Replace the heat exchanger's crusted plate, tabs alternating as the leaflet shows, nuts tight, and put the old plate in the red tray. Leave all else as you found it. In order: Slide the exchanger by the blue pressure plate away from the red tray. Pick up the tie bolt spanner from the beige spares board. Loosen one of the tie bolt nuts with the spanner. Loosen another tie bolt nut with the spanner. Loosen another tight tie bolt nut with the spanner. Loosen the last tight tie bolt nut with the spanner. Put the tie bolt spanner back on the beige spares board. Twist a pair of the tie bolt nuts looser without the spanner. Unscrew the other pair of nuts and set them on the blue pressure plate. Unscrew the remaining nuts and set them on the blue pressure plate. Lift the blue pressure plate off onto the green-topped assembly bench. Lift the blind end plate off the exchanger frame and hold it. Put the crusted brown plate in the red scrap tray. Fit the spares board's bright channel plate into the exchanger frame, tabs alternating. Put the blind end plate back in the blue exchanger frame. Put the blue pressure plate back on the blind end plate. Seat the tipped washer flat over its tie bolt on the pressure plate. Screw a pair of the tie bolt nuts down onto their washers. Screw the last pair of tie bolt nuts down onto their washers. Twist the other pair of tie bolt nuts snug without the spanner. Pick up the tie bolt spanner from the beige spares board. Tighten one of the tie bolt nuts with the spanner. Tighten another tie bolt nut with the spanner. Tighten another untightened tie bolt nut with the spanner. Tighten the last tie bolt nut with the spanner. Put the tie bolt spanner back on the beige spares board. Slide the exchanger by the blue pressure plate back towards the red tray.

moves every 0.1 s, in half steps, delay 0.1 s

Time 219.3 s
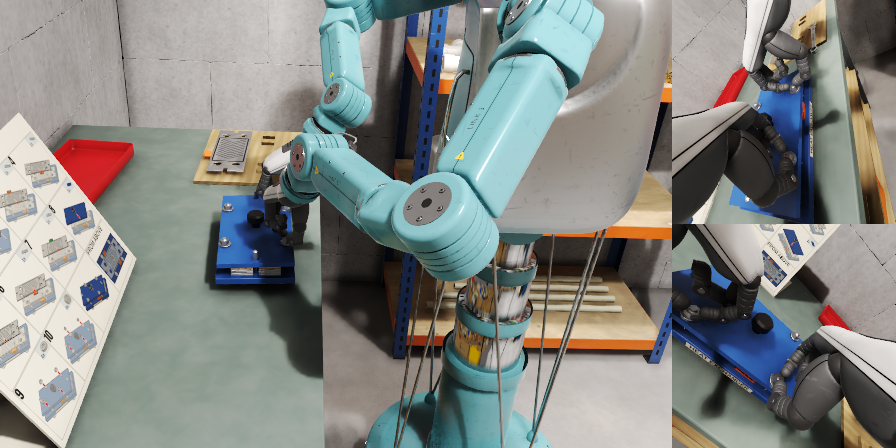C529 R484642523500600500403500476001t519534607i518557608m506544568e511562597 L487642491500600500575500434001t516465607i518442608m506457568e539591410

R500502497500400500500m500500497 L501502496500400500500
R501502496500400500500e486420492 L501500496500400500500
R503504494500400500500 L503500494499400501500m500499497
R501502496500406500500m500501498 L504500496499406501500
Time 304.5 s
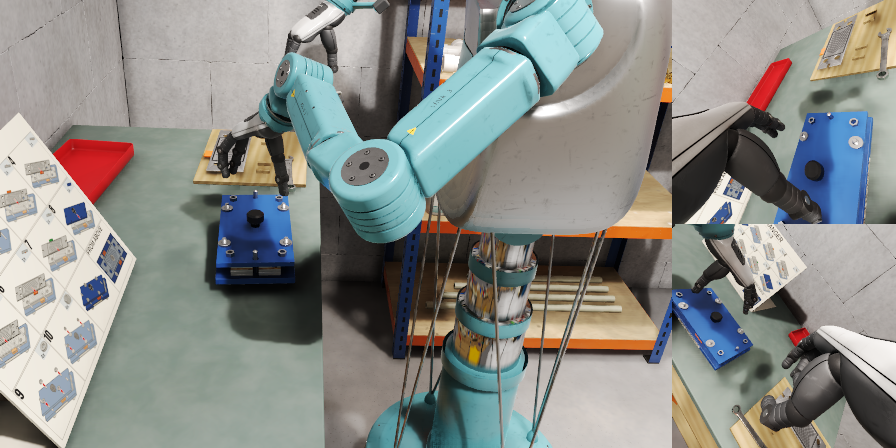C529 R493593561500600500407500463057t518505624i517593625m504561614e538546641 L474621505500600500583500444096t515512623i524394624m506394625e518583423

Rt498489498i503509498m500532504
Ri501503500m501515499
hold
Rm500503500
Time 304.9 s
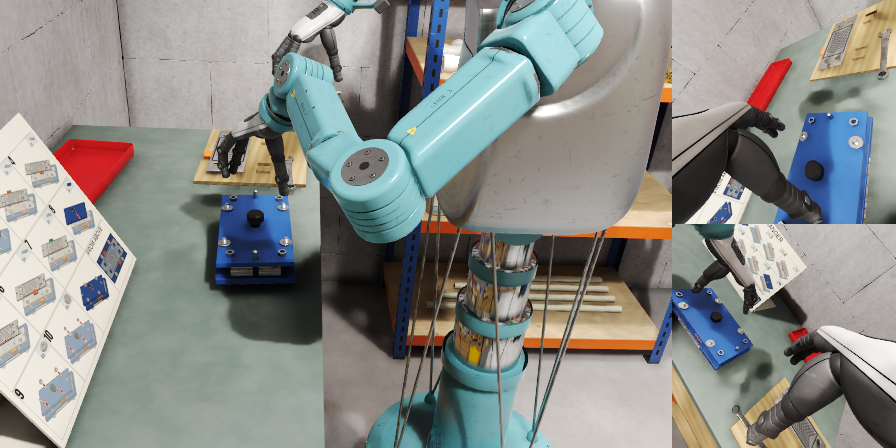C529 R493593561500600500407500463096t516489623i521606624m504605625e538546641 L474621505500600500583500444096t515512623i524394624m506394625e518583423

Rm500501500
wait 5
L499504499t500491501i500506501m500504500
L497510500500498500500t500486501i500512501m500509500
L497516500t500483501i500515501m500513500
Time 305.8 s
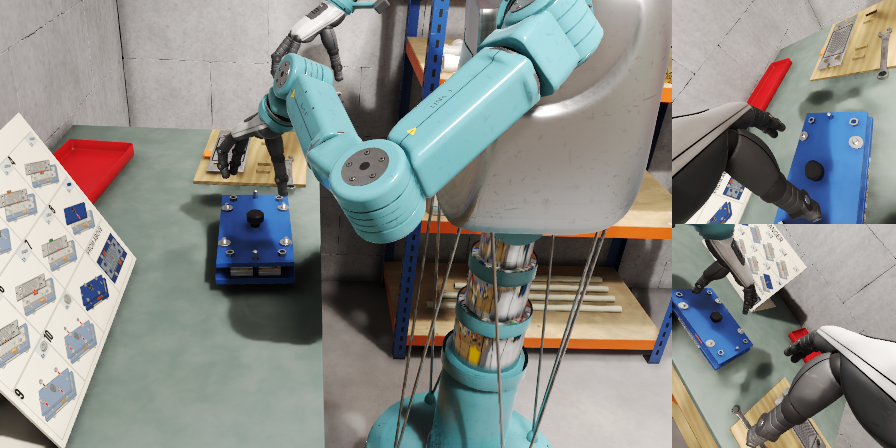C529 R493593561500600500407500463096t515488623i521606624m504606625e538546641 L473622505500600500583500444091t515505624i524400625m506397625e518584423

L500518500t500485500i500513500m500513500
L500520500t500486500i500512500m500513500
L500520500t500488500i500512500m500512500
L500520500t500494500i500511500m500512500
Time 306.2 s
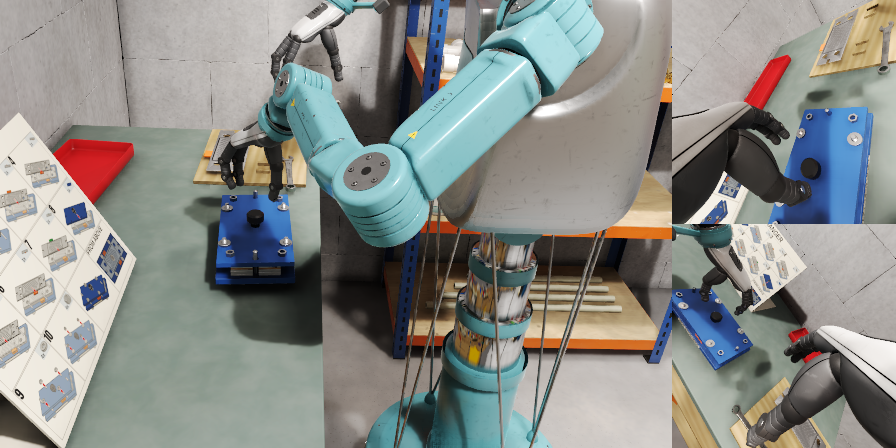C529 R493593561500600500407500463096t515488623i521606624m504606625e538546641 L473626505500600500583500444058t515488624i524416625m506413625e519585423

L500518500t500496500i500505500m500506500
L500518500i500503500m500505500
L500518500t500499500m500501500
L500520500t500496500i500503500m500502500
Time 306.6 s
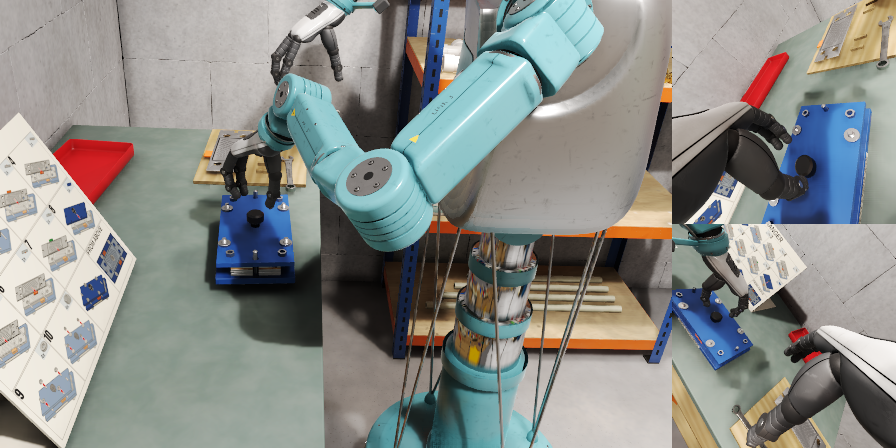C529 R493593561500600500407500463096t515488623i521606624m504606625e538546641 L473629505500600500583500444047t515484624i524423625m506421625e520587423

L500520500t500501500i500501500m501500500
L500520500t500495500i500503500m500503500
L500520500t500501500i500499500m500502500
L501520501
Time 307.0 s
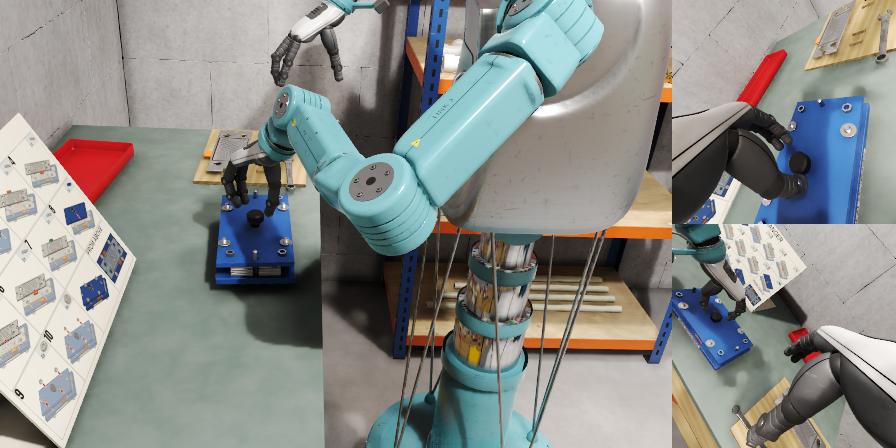C529 R493593561500600500407500463096t515488623i521606624m504606625e538546641 L473634505500600500583500444043t516481624i524425625m506423625e522588423

L501518501
L500518500
L499518499
L500518500
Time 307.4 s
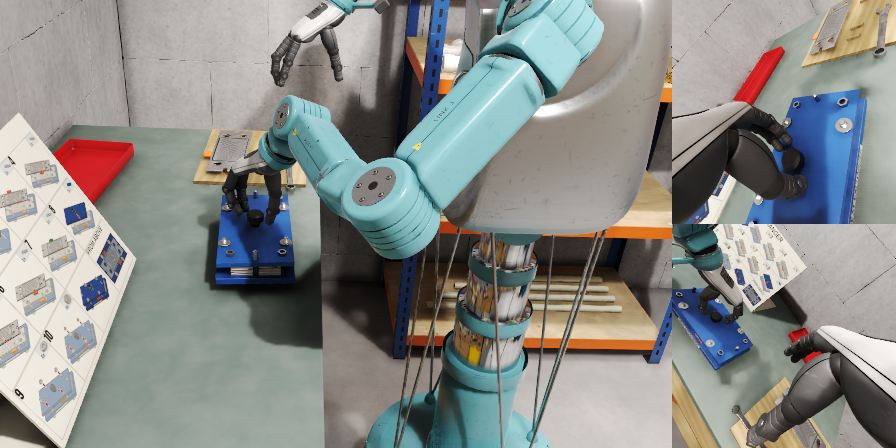C529 R493593561500600500407500463096t515488623i521606624m504606625e538546641 L473637505500600500583500444045t515483624i524423625m506423625e523590424

L500514500
L500508500
hold
hold
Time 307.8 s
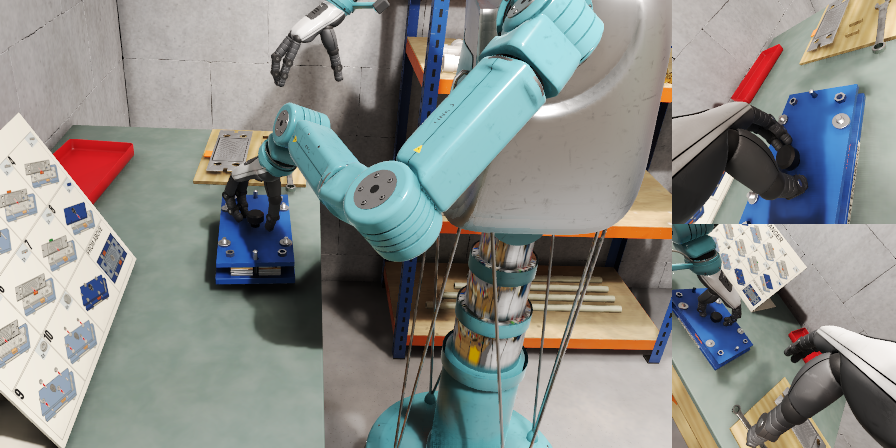C529 R493593561500600500407500463096t515488623i521606624m504606625e538546641 L473639505500600500583500444045t515483624i524423625m506423625e523591424

L500500500
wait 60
Li500501500
Lt500496500i500505500m500505500
hold
Lt500496500i500505500
Lt500496500i500505500m500505500
Li500505500
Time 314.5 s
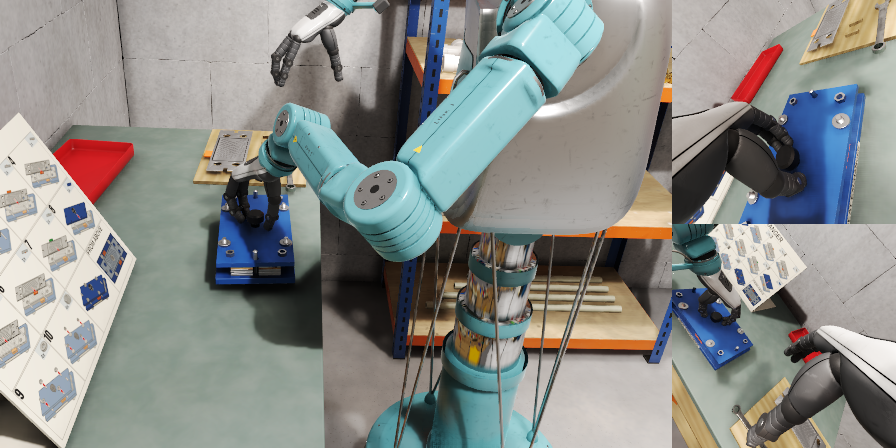C529 R493593561500600500407500463096t515488623i521606624m504606625e538546641 L473639505500600500583500444036t515480624i524428625m506428625e523591424

Lt500497500i500505500m500504500
Lt500497500i500505500m500505500
Lt500496500i500505500
Li500503500m500505500
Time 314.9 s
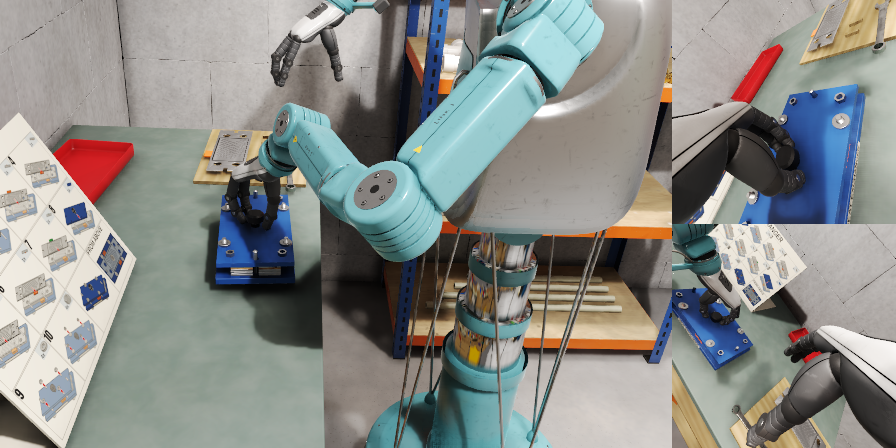C529 R493593561500600500407500463096t515488623i521606624m504606625e538546641 L473639505500600500583500444028t516476624i524434626m506433625e523591424

Lt499496500i500500499m500505500
Lt499500500i500502499m500501500
Lt501485496i499510497m500506497
Lt503470489i498517494m499513493
Lt504462483i497521492m499518491
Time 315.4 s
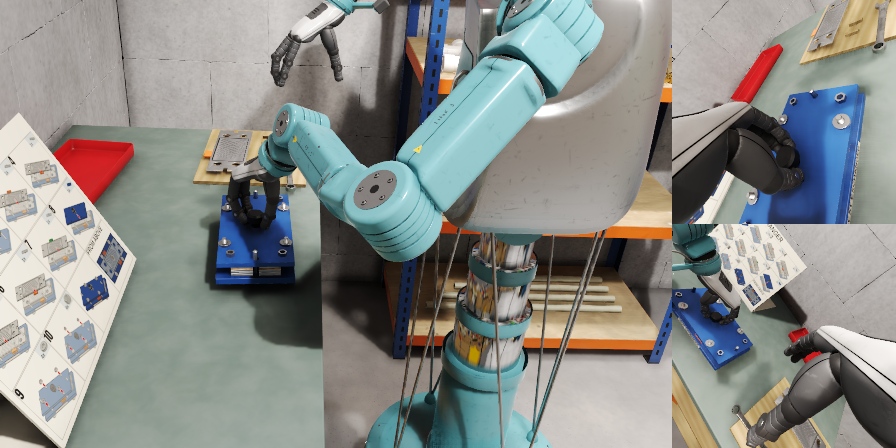C529 R493593561500600500407500463096t515488623i521606624m504606625e538546641 L473640505500600500583500444021t516473624i524436625m506437625e523591424

hold
Lt504464484i496520493m499517492
Lm499517492
hold
Li496520492
hold
Lt504467485i496518493m500515492
Lt503473489i496515495m500512494
L497494500t504469487i496517494m499514493
hold
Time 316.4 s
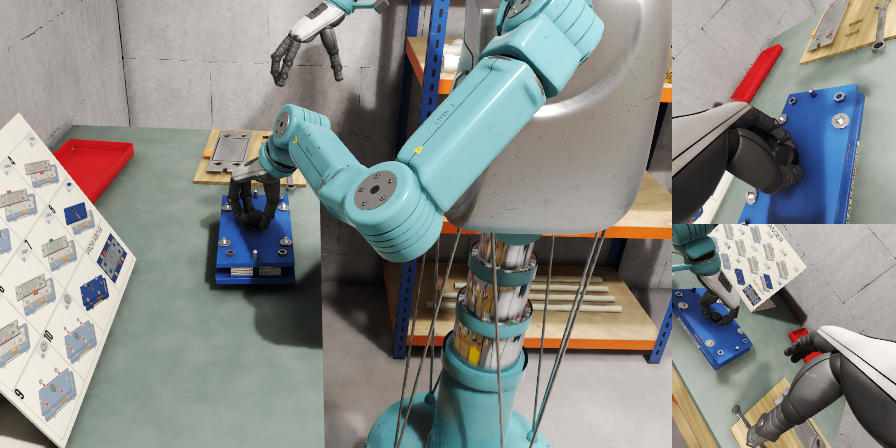C529 R493593561500600500407500463096t515488623i521606624m504606625e538546641 L473640505500600500583500444018t515471624i524438625m506438625e523591424

Lt504467486i497518494m499515493
Lt505463483i496520492m500517491
hold
hold
L499494499
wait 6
L499490499
L499488499
L499484501
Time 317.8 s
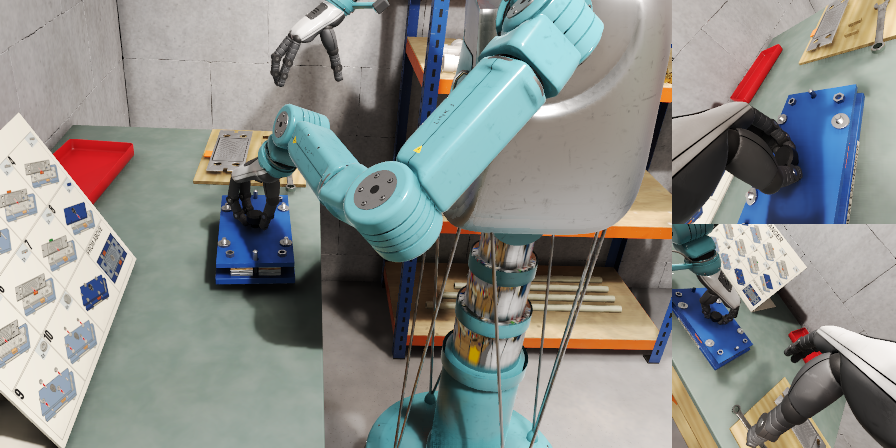C529 R493593561500600500407500463096t515488623i521606624m504606625e538546641 L473640505500600500583500444018t515471624i523438625m505438625e523591424

L499478501
L499472501
L499466501
L499464501e487482496
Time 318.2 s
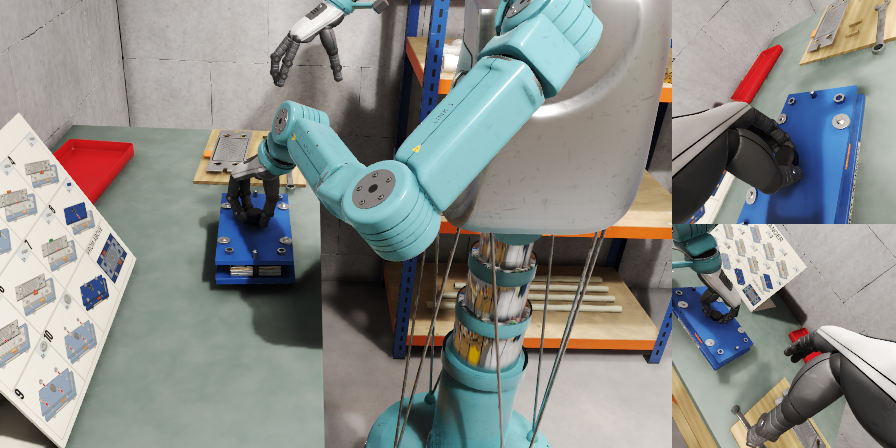C529 R493593561500600500407500463096t515488623i521606624m504606625e538546641 L473638505500600500583500444018t515471624i522437625m505438625e523590424

L500452500
L500448500
L499448499
L500448497
